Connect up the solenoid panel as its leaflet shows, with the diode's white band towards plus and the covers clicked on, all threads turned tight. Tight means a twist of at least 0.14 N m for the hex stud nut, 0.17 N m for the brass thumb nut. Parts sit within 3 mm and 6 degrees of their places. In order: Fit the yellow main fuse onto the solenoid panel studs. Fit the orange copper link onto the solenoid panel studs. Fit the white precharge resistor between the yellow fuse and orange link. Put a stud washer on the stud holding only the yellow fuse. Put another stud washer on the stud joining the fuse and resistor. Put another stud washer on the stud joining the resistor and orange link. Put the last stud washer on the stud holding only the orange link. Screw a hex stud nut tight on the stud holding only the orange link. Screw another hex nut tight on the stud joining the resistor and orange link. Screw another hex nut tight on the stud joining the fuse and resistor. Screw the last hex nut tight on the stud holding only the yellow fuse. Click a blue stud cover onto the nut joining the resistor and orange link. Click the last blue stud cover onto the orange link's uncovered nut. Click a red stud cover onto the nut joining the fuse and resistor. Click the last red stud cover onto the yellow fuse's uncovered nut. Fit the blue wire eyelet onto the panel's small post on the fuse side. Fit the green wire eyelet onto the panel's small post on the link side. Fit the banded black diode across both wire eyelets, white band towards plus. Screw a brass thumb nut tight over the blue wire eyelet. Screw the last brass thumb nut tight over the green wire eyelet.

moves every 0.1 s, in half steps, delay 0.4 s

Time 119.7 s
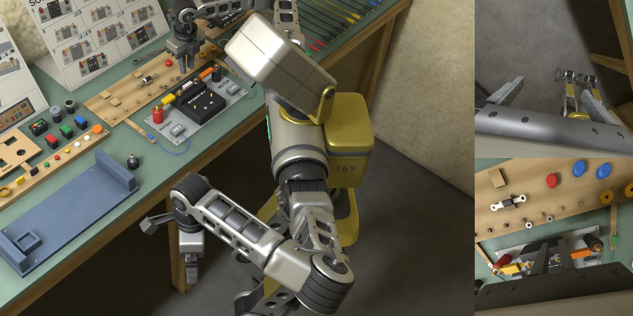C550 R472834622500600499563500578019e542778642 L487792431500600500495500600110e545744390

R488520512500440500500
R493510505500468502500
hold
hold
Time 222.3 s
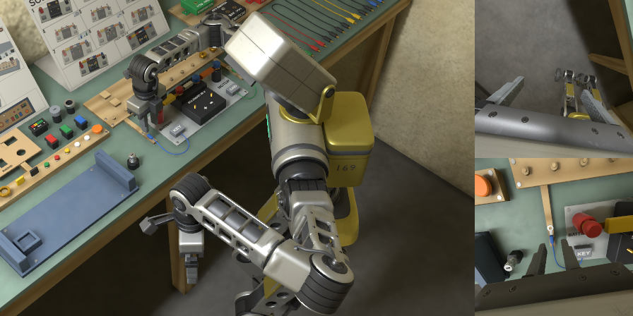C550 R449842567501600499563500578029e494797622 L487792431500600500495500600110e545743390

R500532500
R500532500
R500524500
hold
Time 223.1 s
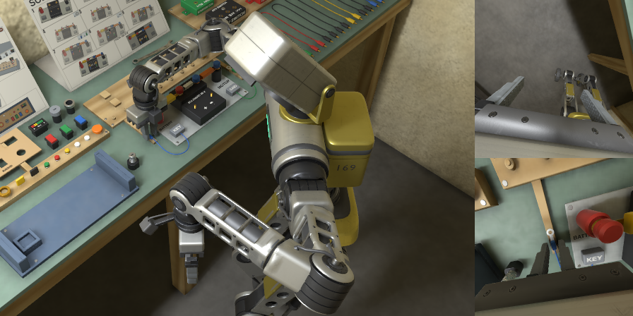C550 R449850566501600499568500573019e495800622 L487792431500600500495500600110e545743390

hold
hold
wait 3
R500490500
R500472500
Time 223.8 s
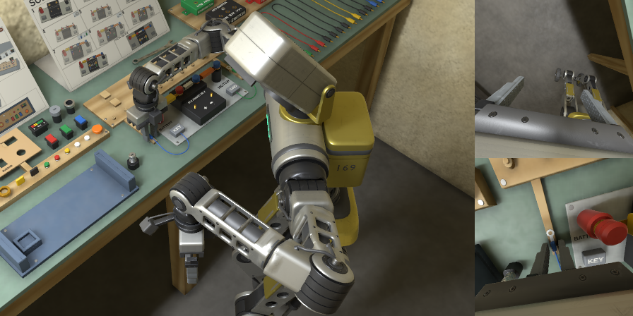C550 R449850566501600499568500573008e495801622 L487792431500600500495500600110e545743390

R514462510500488500500
R538464526500466500500
R554470538500450500500
R561478543500446498500
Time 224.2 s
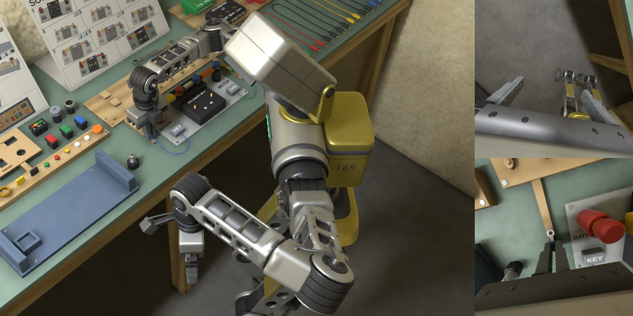C550 R449847566501600499568500573008e495800622 L487792431500600500495500600110e545743390

R561480543500444498500
R561480543500444500500
R561482543500444500500
R561484543500442498500
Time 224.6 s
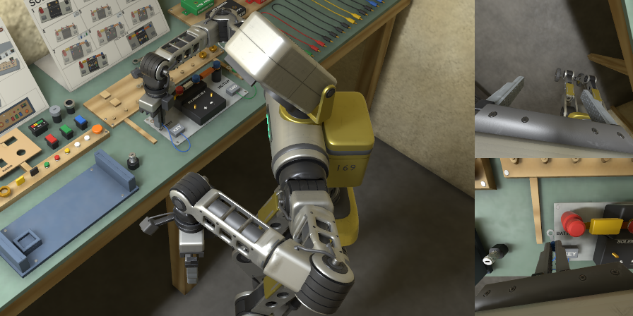C550 R458841572501600499545500589008e500796627 L487792431500600500495500600110e545743390

R562488545500442498500
R564496545500442500500
R556500538500448500500
R545500530500460500500
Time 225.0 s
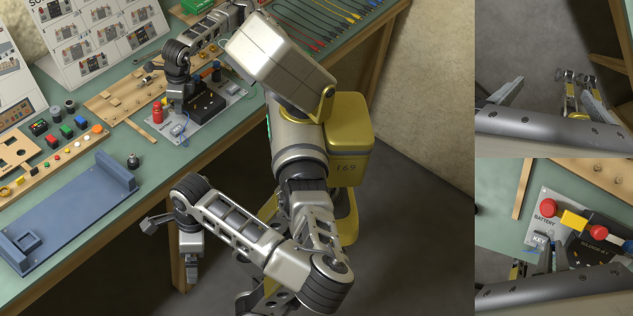C550 R471837582502600500504500600008e514788637 L487792431500600500495500600110e545743390

R527500520500474500500
hold
hold
hold
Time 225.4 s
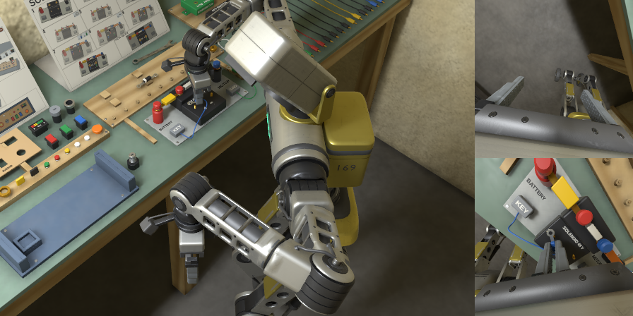C550 R484836591502600500464500593008e532776642 L487792431500600500495500600110e545743390

R500500500
R500502500
R500510500
R500520500
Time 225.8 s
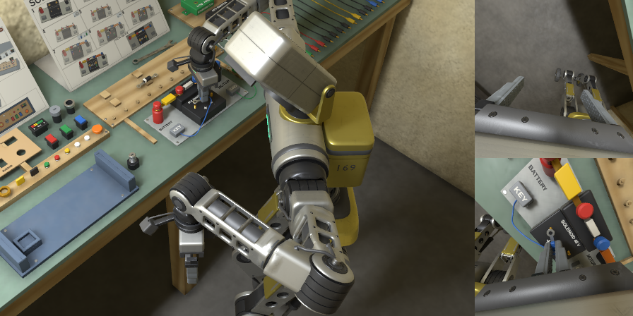C550 R486836593502600500457500590008e537772642 L487792431500600500495500600110e545743390

R500522500
R500518500
R500516500
R500514500
R500508500
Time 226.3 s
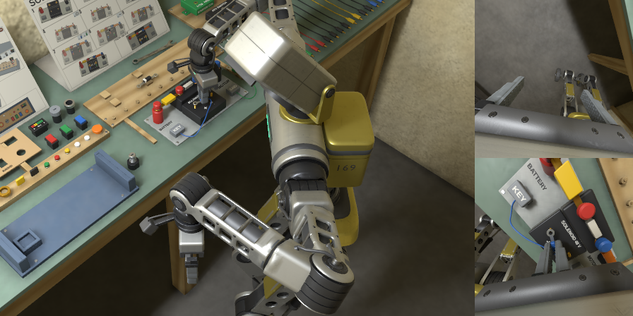C550 R486838593502600500457500590008e537773642 L487792431500600500495500600110e545743390

hold
hold
R501500496500520500500
R503500491500542500500
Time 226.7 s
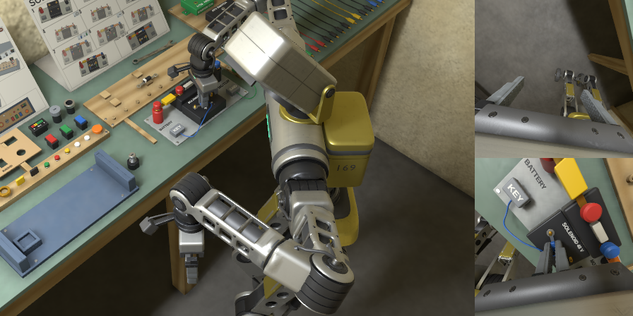C550 R486842593502600500457500590008e536773642 L487792431500600500495500600110e545743390

R502500490500552500500
R502500488500552500500
R502502488500550498500
R500502488500552498500
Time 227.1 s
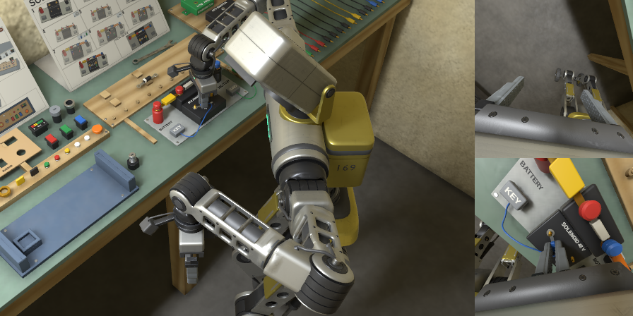C550 R487842592502600500467500594008e536774642 L487792431500600500495500600110e545743390

R498500488500552500500
R496500488500552500500
R496500488500552500500
R495500491500552500500
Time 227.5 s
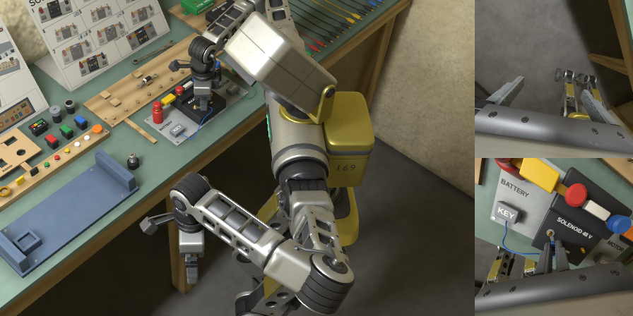C550 R487842589502600500506500600008e534775642 L487792431500600500495500600110e545743390

R495500491500550500500
R495500491500546500500
R495500495500530500500
hold
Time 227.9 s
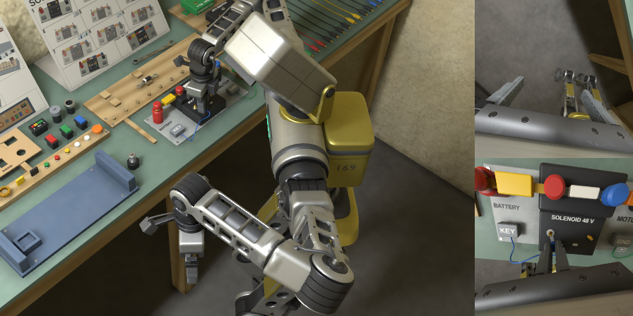C550 R486842587502600499544500590008e532777642 L487792431500600500495500600110e545743390

hold
hold
R500500500500500500511
hold
